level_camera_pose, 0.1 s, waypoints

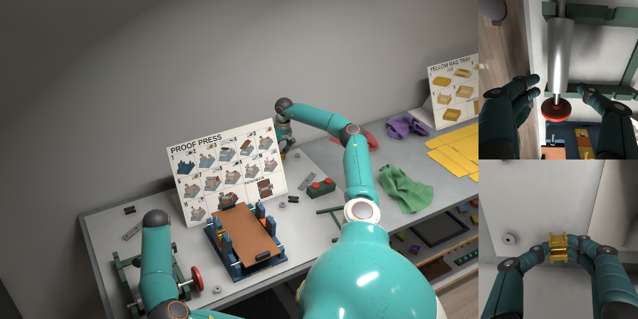R 166 1117 1418, -1 100 -1, -83 -1 -55, 19, tips 0 -18 144, 12 18 146, -12 17 146. L -216 1061 768, 0 100 0, -44 0 90, 57, tips 0 38 145, 12 -36 146, -12 -36 146. Base. Camera 1177, 0 63 78, 100 0 0
R542779605499600499417499445019t500500500i500500500m500500500 L446765442500600500456500590057t500500500i500500500m500500500 B500500500

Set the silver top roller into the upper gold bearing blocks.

R545774601498600498427498431004t500525487i500480491m500478491 L446765442501600500456500590057
